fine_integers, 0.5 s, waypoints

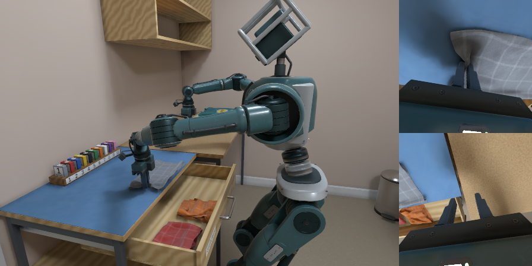R 509 -360 948, 1 0 -100, -1 -100 0, 43. L 546 113 814, 0 -8 -100, 0 -100 8, 7. Base. Camera 56 956 1303, 27 -92 -27, -96 -28 -2
50909,-35983,94768,-31387,211,-79,4252,54640,11306,81363,30635,31,23,694,0,0,0

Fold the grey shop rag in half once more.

50928,-35997,94753,-31385,210,-76,4252,54570,11098,81490,30581,11,-18,703,-4,9,-3
